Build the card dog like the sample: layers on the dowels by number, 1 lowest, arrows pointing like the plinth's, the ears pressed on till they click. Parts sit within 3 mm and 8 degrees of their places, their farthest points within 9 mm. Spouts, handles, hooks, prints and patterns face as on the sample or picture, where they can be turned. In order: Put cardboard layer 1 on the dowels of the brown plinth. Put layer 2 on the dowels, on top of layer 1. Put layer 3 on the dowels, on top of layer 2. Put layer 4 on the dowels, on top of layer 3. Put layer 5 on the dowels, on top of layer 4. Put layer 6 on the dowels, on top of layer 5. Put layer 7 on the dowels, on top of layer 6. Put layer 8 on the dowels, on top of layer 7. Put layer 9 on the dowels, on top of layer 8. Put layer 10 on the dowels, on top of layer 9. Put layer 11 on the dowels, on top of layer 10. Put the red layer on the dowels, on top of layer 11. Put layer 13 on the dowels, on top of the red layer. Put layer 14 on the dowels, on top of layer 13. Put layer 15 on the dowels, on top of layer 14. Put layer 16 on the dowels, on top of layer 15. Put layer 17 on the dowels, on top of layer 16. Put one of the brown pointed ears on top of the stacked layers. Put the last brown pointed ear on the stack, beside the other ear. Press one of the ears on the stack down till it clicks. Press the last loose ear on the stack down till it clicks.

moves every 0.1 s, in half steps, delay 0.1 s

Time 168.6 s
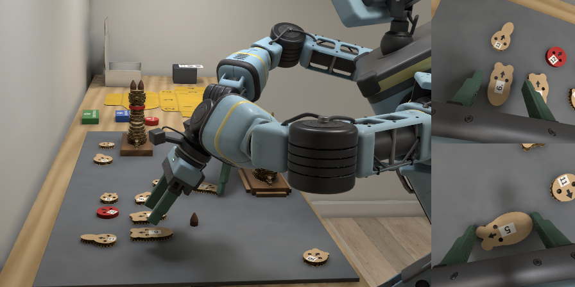C518 R496633562483595475416499554088e549554633 L472623498447584489481501598063e539569438

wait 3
R501484498
R502466499500496500500
R513444498500482500500
R526426495501466498500
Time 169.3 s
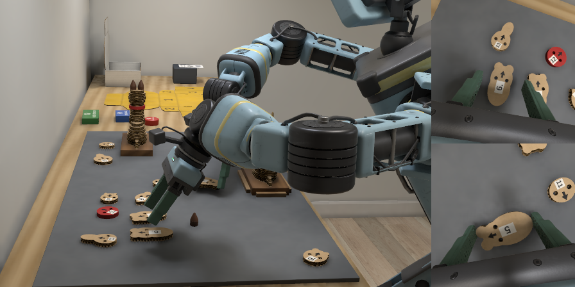C518 R497628562484595474414499552088e550552634 L471623498447584489481501598063e539568438

R540414493501450498500e513470519
R550412494502436499500
R554412495502430501500
R555418498500428500500
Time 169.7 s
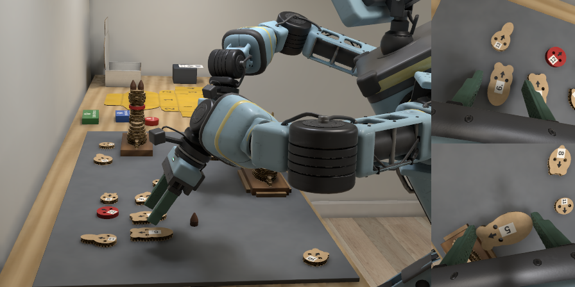C518 R506609561495596471401499514088e553546638 L472623498447584489481501598063e539568438

R556424502498428499500
R555430506499428498500
R553436510501426498500e506486500
R552444516500426500500e505484497
